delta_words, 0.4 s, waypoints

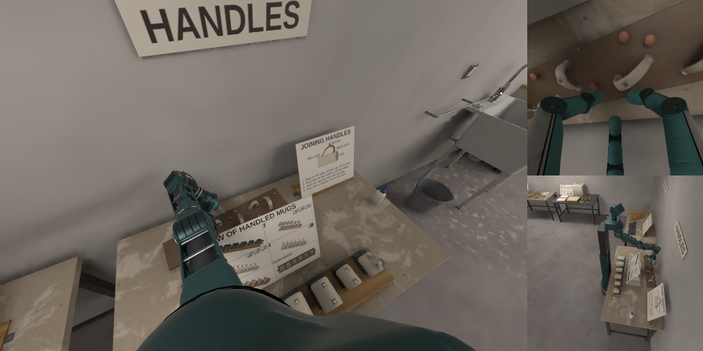R -213 730 426, 13 99 10, -94 9 32, 38, tips 0 -27 153, 23 13 153, -23 14 153. Base. Head -24 48. Camera 829, 0 74 67, 100 0 0

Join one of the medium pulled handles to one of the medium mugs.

R left 58 down 1 near 52 tipnear 13 ccw 22 tipleft 5 open 1t500500500i500500500m500500500
